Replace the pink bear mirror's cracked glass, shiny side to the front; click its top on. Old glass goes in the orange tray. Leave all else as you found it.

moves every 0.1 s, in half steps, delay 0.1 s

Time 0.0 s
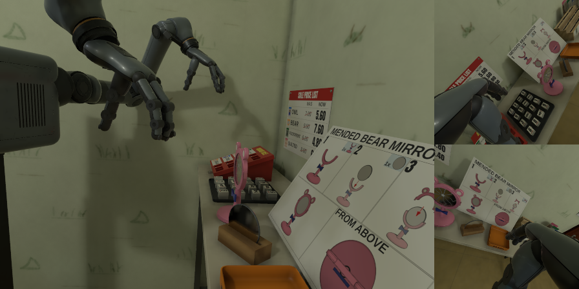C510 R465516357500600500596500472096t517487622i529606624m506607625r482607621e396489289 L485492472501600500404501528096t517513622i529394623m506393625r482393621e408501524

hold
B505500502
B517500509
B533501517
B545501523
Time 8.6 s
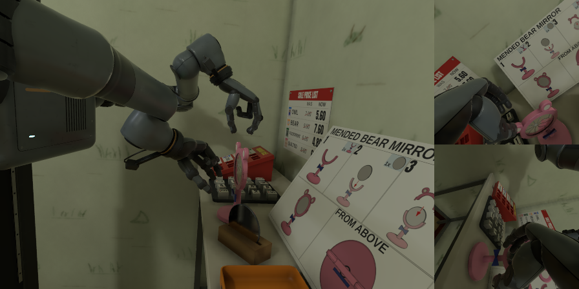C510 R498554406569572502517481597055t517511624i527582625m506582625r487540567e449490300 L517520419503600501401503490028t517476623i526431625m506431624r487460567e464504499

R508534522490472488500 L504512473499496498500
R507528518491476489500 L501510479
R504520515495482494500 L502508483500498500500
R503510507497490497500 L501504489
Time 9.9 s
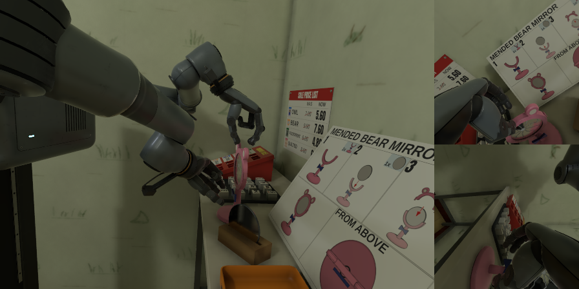C510 R506565412573567511496488599055t517511624i527582625m506582625r487540567e454493307 L517527415504600500401504487021t517471623i525433624m506433624r487460567e466507496

R529526504500498500500 L500530500t500498501i500503501m500504501r500500501
R518520503 L499522498t499506501i500503500r500500501
R513518503 Li500503501m500502502r500500502
R508518501 L500502500i500505500m500505500
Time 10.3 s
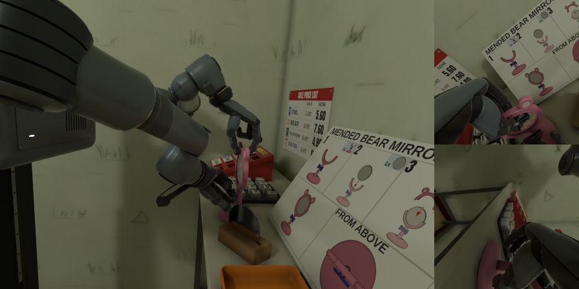C510 R511570413573567512495488599055t517511624i527582625m506582625r487540567e456496310 L517533415504600501401504487017t517471623i525437625m506437625r487460566e466509497

R503518500 Lt500502500i500505500
R502512499 Lt502485497i500506498m500506497r500500499
R502510499t502501500 Lt503471491i499511495m500512494r500500497
Rt503501500 Lt503472490i499512494m500512493
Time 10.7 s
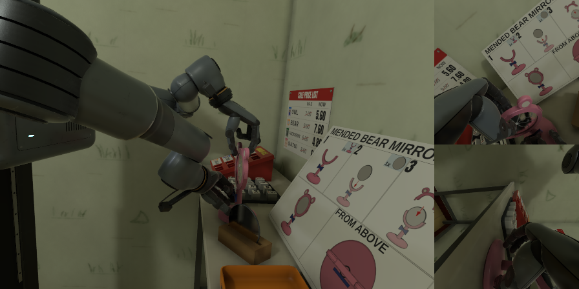C510 R512573414574567512495488599055t514511624i527582625m506582625r487540567e456498311 L517533415504600501401504487009t517467622i524442624m506442624r487460566e465509497

Lt504469485i499517492m500517490r500500497
Rt504501500 Lr500500497
Lt505468484i498519492m500519490r500500497
Rt505501500 Lr500500497
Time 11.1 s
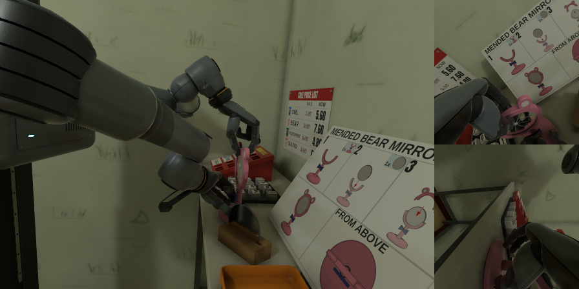C510 R512573414574567512495488599055t514511623i527582625m506582625r487540567e456498311 L517533415504600501401504487006t516464622i524442624m506442624r487460562e465509497

Rt505502500 Lr500500497
Rt506502500
Ri500499500 Lr500499498
Rt506502501
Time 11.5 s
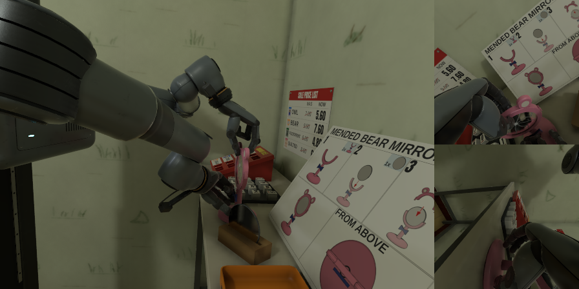C510 R512573414574566512495488599055t515511623i527583625m506582625r487540567e456498311 L517533415504600501401504487006t516464622i524443624m506442624r487459558e465509497

Rt507502501 L503500500
Lt506468484r500499499
hold
Rt508502500
hold
Ri500498500
R500514497
R499516498t508502501
hold
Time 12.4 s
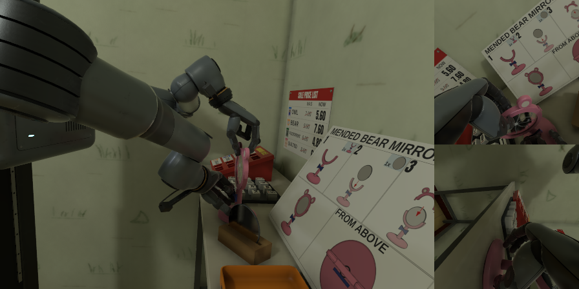C510 R512572413574566512495488599055t516511623i527582625m506582625r487540567e456498311 L517533415504600500401504487006t517465622i524443624m506442624r487458557e465509497

hold
Rt509503500 L503494500
L503488500
L503484500
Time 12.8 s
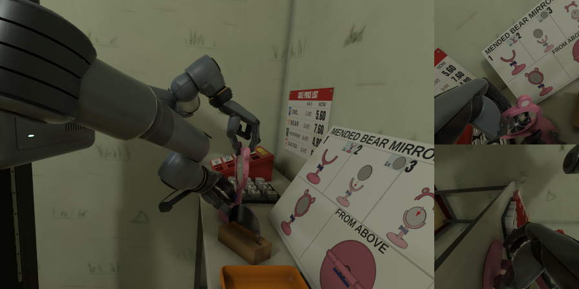C510 R512572413574566511495489599055t516511624i527582625m506582625r487540567e456498311 L517532415504600501401504487006t517465622i524443624m506443624r487458557e466508497

Rt510503500 L503486500
R502516499i500497499 L503482500
L503476500
L503476500
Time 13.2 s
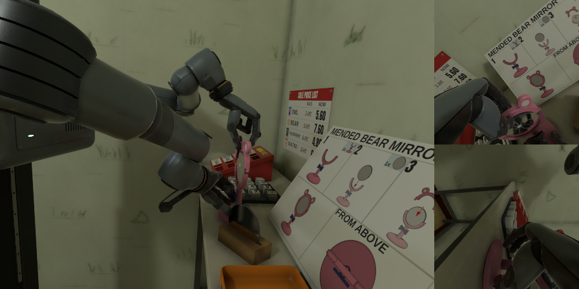C510 R512572413574566511495489599054t516511623i527582624m506582625r487540567e456498311 L517527415504600500401504487006t517465622i524443624m506443624r487458557e467507496

Ri500498500 L503480500
Rt511503501 L504488499
hold
Ri500498501 L503502500
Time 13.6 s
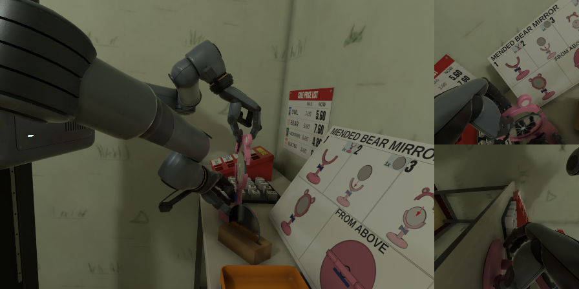C510 R512572413574566511495489599054t516512624i527581624m506582625r487540567e456497311 L517524415504600501401504487006t517465622i524443624m506443624r487458557e467506495

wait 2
Rt511503500i500499500
L506504501
Ri500499500
Rt512502500i500500501 L506504501
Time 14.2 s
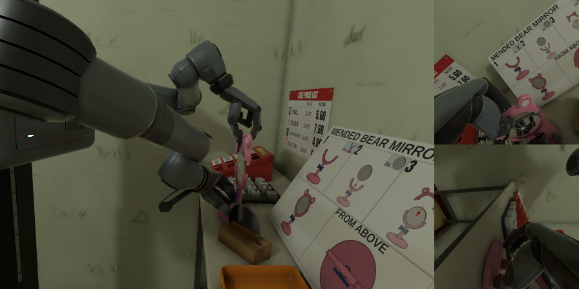C510 R512572413574566512495489599054t516512624i527581625m506582625r487540567e456497311 L517524415504600501401504487006t517465622i524443624m506443624r487458557e467506495

Ri500501500
hold
hold
R487500497505506506500t512502500 L503482500
R475482495508512509500t506504500i500497500m500497500 L504464505
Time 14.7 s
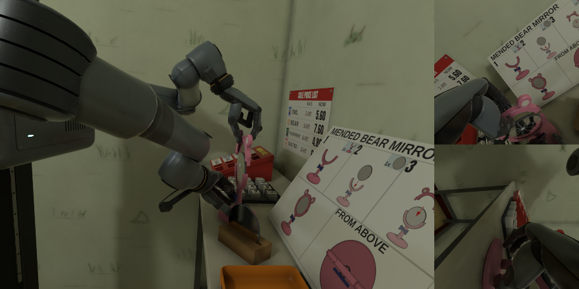C510 R511572413574567510496488599054t519512624i527582625m506582625r487540567e456497310 L518523415504600500401504487006t517465622i524443624m506443624r487458557e467506495

R462456495509516511500t500509500i499492500m500492500 L502460522500504503500
R458434496510522512500t494511500i499488500m500488500 L497464544497510505500e469476541
R468432498511526514500t495510500i499488500m500488500 L495478573495514509500
R483440501513528516500t498505499i500496499m500497499r500500499 L496494593494518512500
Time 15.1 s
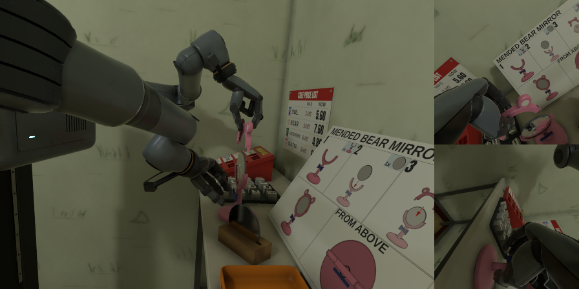C510 R503560412568573504513482597031t518523624i526570625m506571625r487540567e453494305 L517516424500600499400500493006t517465622i524443624m506443624r487458557e461501503

R494448502511528517500t501521494i499489497m500490496r500500497 L500502601494518512500m500517491r500499499
R498454501511528517500t499502500i500498500m500497500r500500499 L501506600494518512500
R498454501513530516500t500504499i500497500m500497500 L499508597494518512500
R498452501513530516500t501514495i499492498m500492498r500500498 L497510595494518512500
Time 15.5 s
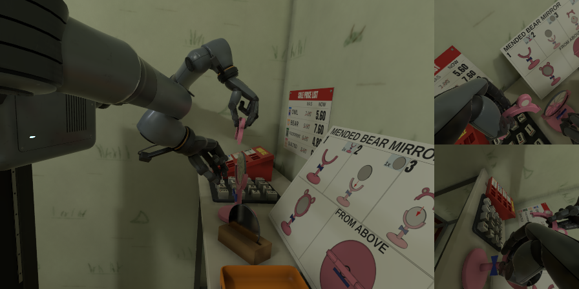C510 R502550412559581498537476590017t517531622i525565624m506565624r487540566e453491306 L517517446490599495401490508006t517465622i524443624m506443624r486457556e441495517

R498452501511528517500t500501500i500499500m500499500r500500501 L497510588496518511500
R500454500511528517500t499492503i500504502m500503502 L496512578495516509500e451494516
R501454502513530516500i501506502 L500512560496510508500
R501454502513530516500 L500510541499506506500
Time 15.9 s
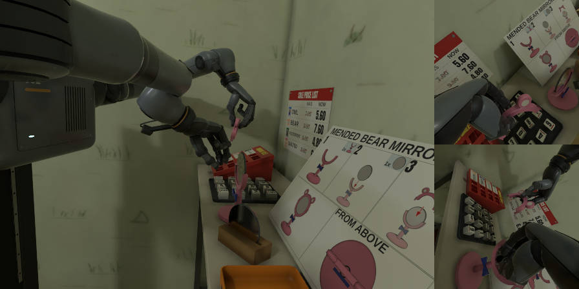C510 R502539412547588494559474577019t517530623i525565625m506565624r487540567e454488308 L516520462482598493403484520006t517465622i524443624m506443624r486457556e429492522

R500454500511528517500i500501500 L501504520
R500454500511528517500t500499500
R503456500513528516500 L498500501501500502500
R508462501513530516500
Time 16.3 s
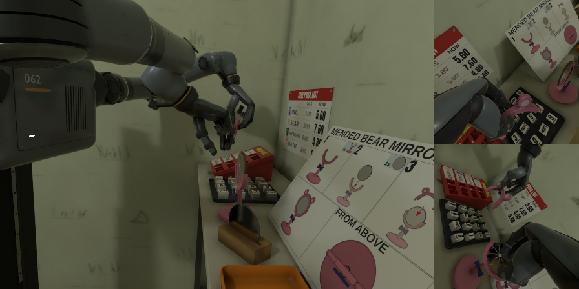C510 R502530412534594494577476559022t517528624i525566625m506566625r487540567e455485312 L516520465481598494404483521006t517465622i524443624m506443624r486457556e429494522

R520474502511530517500 L500500500
R532486505511528517500
R541494506511528517500
R545500505511528514500
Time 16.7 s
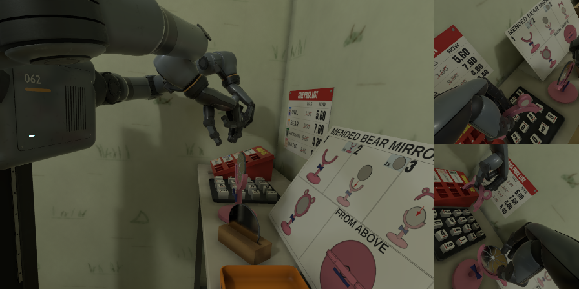C510 R508526413520598496591483539022t517528624i525566625m506566625r487540567e458484317 L516520465480598494404482521006t517465622i524443624m506443624r486457556e429493522

R544502503511526514500
R538500503510524512500
R528500503508520509500
R518500503505512506500
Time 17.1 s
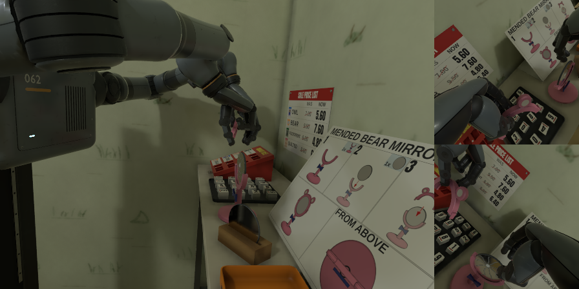C510 R516526414510600500597490520022t517528624i525566625m506566625r487540567e460486323 L516520465480598494404482521006t517465622i524443624m506443624r486457556e429493522

R511500501503506503500
hold
hold
hold
hold
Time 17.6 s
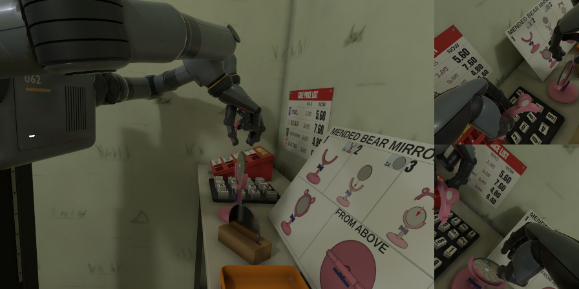C510 R517526414509600501598491518022t517528624i525566625m506566625r487540567e460486324 L516520465481598494404482521006t517465622i524443624m506443624r486457556e429493522

hold
L496498498
hold
hold
hold
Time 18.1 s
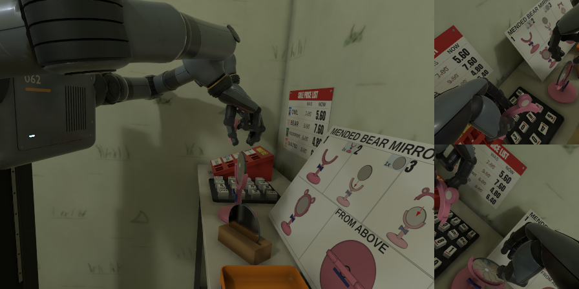C510 R517526414509600501598491518022t517528624i525566625m506566625r487540567e460486324 L516520465481598494404482521006t517465622i524443624m506443624r486457556e429494522

R504514499
R509530498500502500500t500504500i500497500m500497500 L500498500
R507540497t500506500i499495500m500495500
R503542497t500506500i499494500m500494500
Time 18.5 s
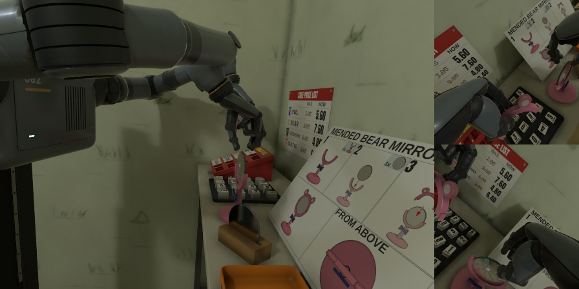C510 R518532414508600501598491517017t517531624i525563625m506564625r487540567e461488324 L516520465481598494404482521006t517465622i524443624m506443624r486457556e429494522

R500536500t500505500i499494500m500494500
R500530500t500505500i499494500m500494500
R500518500t500505500i499494500m500494500
Rt500500499i499494500m500494500
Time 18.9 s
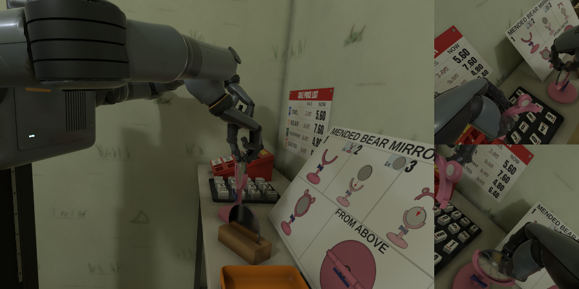C510 R518538414509600501598491517004t517536624i524556625m506556625r487540567e461491324 L516520465481598494404482521006t517465622i524443624m506443624r486457556e429493522

Rt500503499i500498499m500499499
Rt501509497i500497498m500498498r500500499
Rt502515495i500495497m500496497r500500497
Rt502517494i499493497m500494497
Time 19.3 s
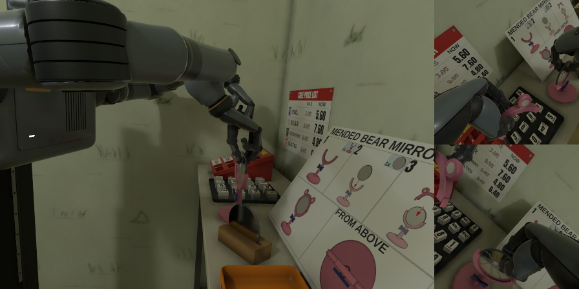C510 R518538414509600501598491517000t517538623i524555624m506554624r487540565e461491324 L516520465480598494404482521006t517465622i524443624m506443624r486457556e429494522

Rt502515495r500500497
Rr500500497
R500494500r500500497
R500478500r500500497
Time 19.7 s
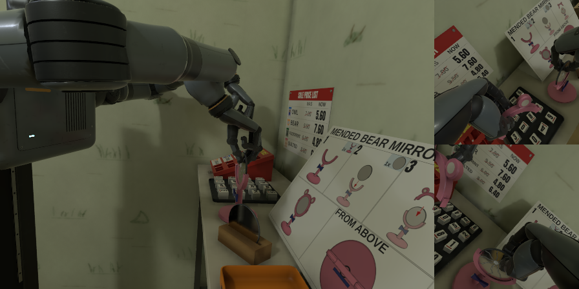C510 R518538414509600501598491517000t516538623i524555624m506554624r487540561e461491324 L516520465480598494404482521006t517465622i524443624m506443624r486457556e429493522

R500458500
R499442498r500501497e498480501
R499436493501500502500e496478495
R502446468499500506500e492482481
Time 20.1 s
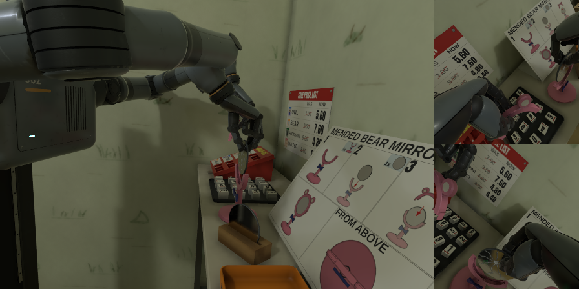C510 R518527413508600502598492517000t517539623i524555624m506554624r487541558e460486323 L516520465480598494404482521006t517465622i524443624m506443624r486457556e429494522

R505466437499502511500m500493496r500501499e487494462
R508486411497502515500
R509498400498502517500
R510504394498502520500
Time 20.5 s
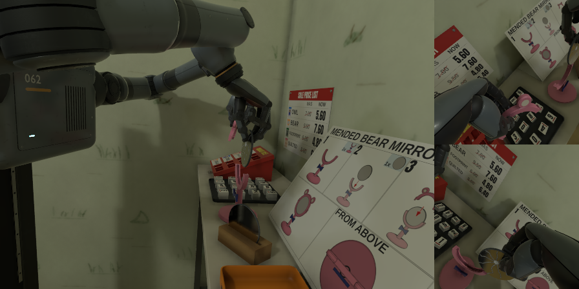C510 R520522396498600500599502516000t517538623i524555624m506554624r487542557e456486312 L516520465480598494404482521006t517465622i524442624m506443624r486457556e429494522

R510504394498504520500
R509502397497504518500
R509502397497502518500
R510504394498502520500
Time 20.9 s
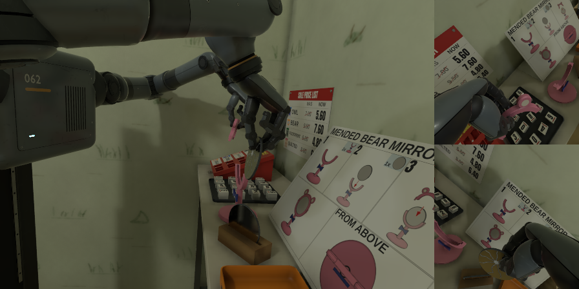C510 R521523373484599499598516513000t517538623i524555624m506554624r487542557e450487301 L516520465481598494404482521006t517465622i524442624m506443624r486457556e429494522

R511506396498504520500
R510514399497504518500
R510526402497502518500 Lt504468484
R509550416497502518500
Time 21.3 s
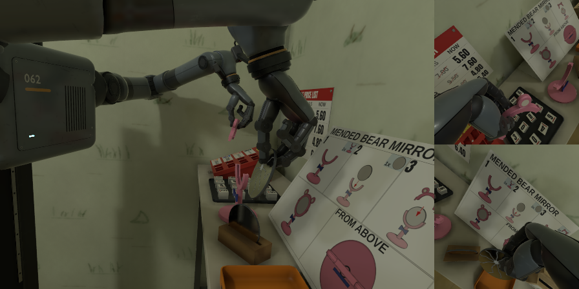C510 R523527350470595498595530511000t517538623i524555624m506554624r487542557e445489295 L516520465481598494404482521006t517465622i524443624m506443624r486457556e429494522

R507572432495502517500
R505584449496502514500
R505582465499502511500
R502564477498502507500
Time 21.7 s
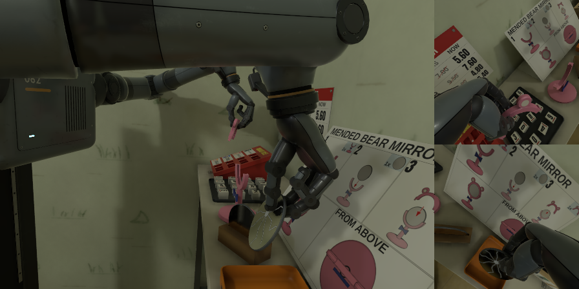C510 R523544338460591497591541509000t517538623i524555624m506554624r487542557e444496294 L516520465480598494404482521006t517465622i524443624m506443624r486457556e429494522

R500542484498500504500
R501520492
hold
hold
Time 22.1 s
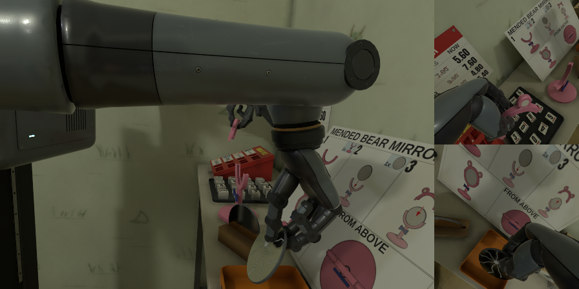C510 R524549336458591496590542509000t517538623i524555624m506554624r487542557e444498294 L516520465481598494404482521006t517465622i524443624m506443624r486457556e429493522

hold
R489500499
R479506496
R478526495
R482542497
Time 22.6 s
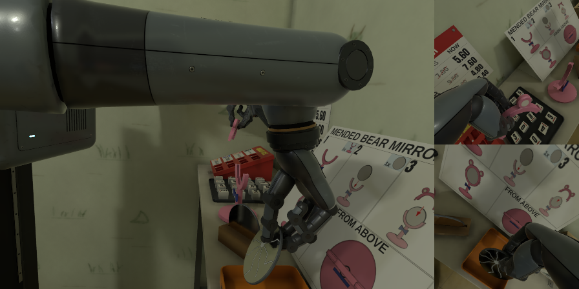C510 R521551335458591496590542509000t517538623i524555624m506554624r487542557e441499291 L516520465480598494404482521006t517465622i524443624m506443624r486457556e429493522

R487540500
R492532499
R493524501
R493520501t501510497i500494498m500495498r500501499
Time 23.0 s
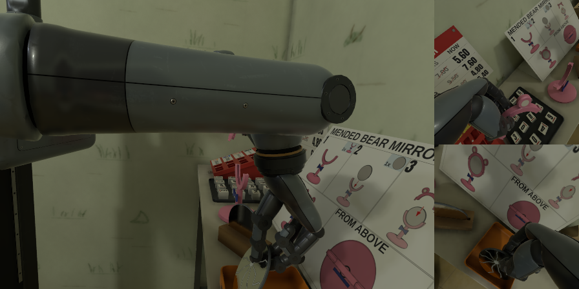C510 R518559335458591496590542508000t517538623i524555624m506554624r487542557e440502290 L516520465480598494404482521006t517465622i524443624m506443624r486457556e429493522

R496510498t500503499i500498499m500498499r500500499
R499502498t500499500i500501500m500501500r500499500
Rt500499500i500501500m500501500r500499501
Rt500499500i500502500m500502500
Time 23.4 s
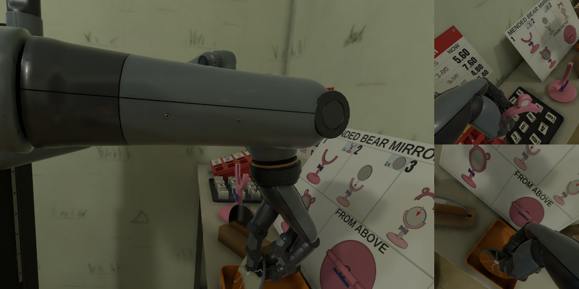C510 R518561335458591496590542509002t516536624i524556625m506555624r487542557e440502290 L516520465481598494404482521006t517465622i524443624m506443624r486457556e429493522

Rt500498500i500503500m500503500
Rt500497500i500503500m500504500
Rt500498500
Rm500501500
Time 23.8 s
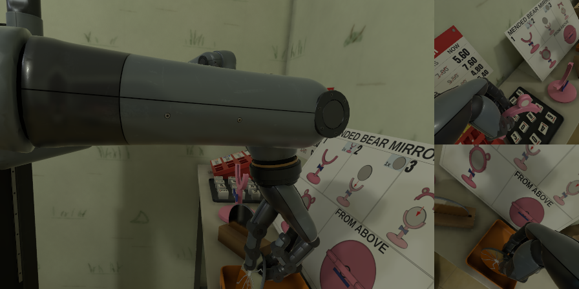C510 R518561335458591496590542509008t516534624i525559625m506558624r487542557e440502290 L516520465480598494404482521006t517465622i524443624m506443624r486457556e429493522

hold
hold
R504498499
R510498500t500498500i500503500m500502500r500500501
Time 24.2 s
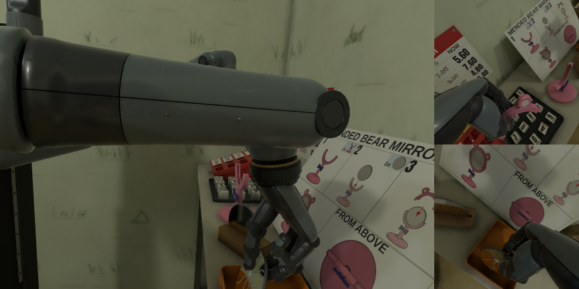C510 R518561335458591496590542509009t516534623i525559625m506559624r487542557e440502290 L516520465480598494404482521006t517465622i524443624m506443624r486457556e429493522

R514502501502500499500t500493500i501508500m500508500r500499505
R517508502502500496500t501498500i500502500m500503500r500499505
R517516502501500489500t501494500i501505500m500506501r500499506
R516522500502500483500t500497500i500502500m500502501r500500504
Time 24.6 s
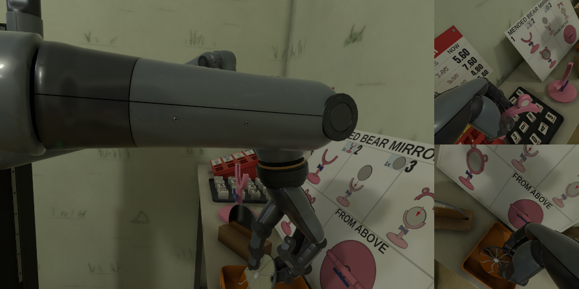C510 R521562335460592496591540509018t517530624i525564625m506564624r487541562e441503291 L516520465480598494404482521006t517465622i524443624m506443624r486457556e429493522

R511524501502500480500t500492500i501508500m500508500r500500503
R510526500502500477500t500491500i501509500m500509500r500500502
R510528500503500472500
R508528501503500472500
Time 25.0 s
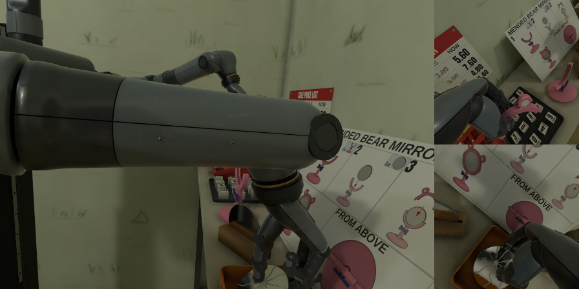C510 R524568335475597498596525509036t517521624i526573625m506573625r487540566e437506288 L516520465480598494404482521006t517465622i524443624m506443624r486457556e429493522

R504518502503500482500
hold
hold
hold
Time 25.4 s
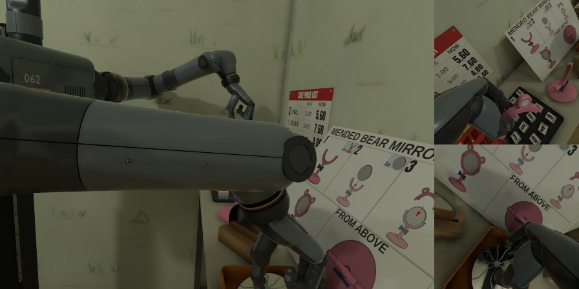C510 R526571336486599499599514510040t517519624i526576625m506575625r487540566e434507286 L516520465481598494404482521006t517465622i524443624m506443624r486457556e429493522

hold
R500480500
R498456501499498498500t500504500i500497500m500497500
R496436514495492497500t500506500i500495500m500495500
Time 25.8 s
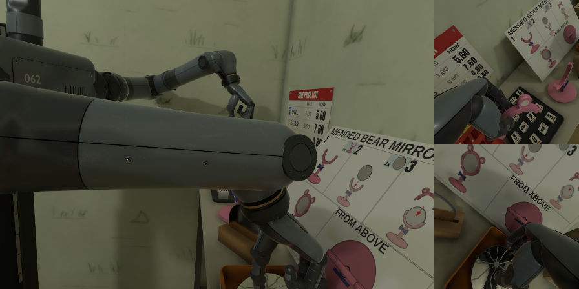C510 R526568336486599499599514510040t517519624i526575625m506575625r487540566e434505286 L516520465480598494404482521006t517465622i524443624m506443624r486457556e429493522

R491424528492486493500i500495500m500495500
R489416540490478490500t500504500i500495500m500495500
R486422550488474489500t500504500i500495500m500495500
R484442559487472487500i500498499m500498499
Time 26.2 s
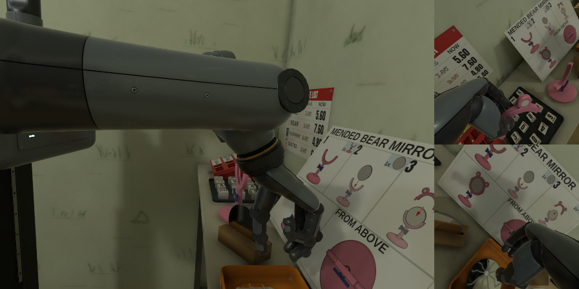C510 R524551342493599491597509522028t517525624i526569625m506569625r487540566e435498286 L516520465480598494404482521006t517465622i524443624m506443624r486457556e429493522

R481464569487470487500t500501500i500498500m500498500
R479484576489470486500t500502500i500498500m500498500
R480496580490470485500t501508498i500496499m500496499r500500498
R479506582491472486500t500501500i500499500m500499500r500500501
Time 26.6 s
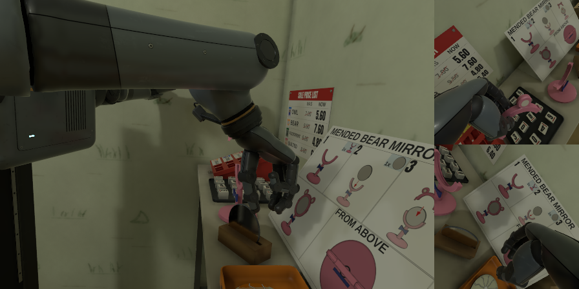C510 R521545357507598482590502543022t517528624i525566624m506565624r487540566e439496289 L516520465480598494404482521006t517465622i524443624m506443624r486457556e429493522

R477510580491472486500m500501500r500500501
R479514576493472485500t499496501i500502501
R481516569494476487500
R485514551496482488500t500499500e516516520
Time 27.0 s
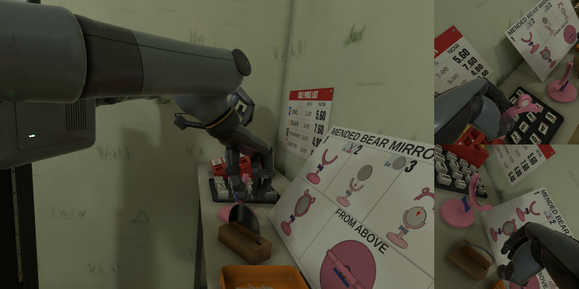C510 R517547375521595479579496561021t517528624i525566625m506565624r487540567e444498294 L516520465481598494404482521006t517465622i524443624m506443624r486457556e429493522

R489510534498486491500
R494506518
hold
R500500500500500500500
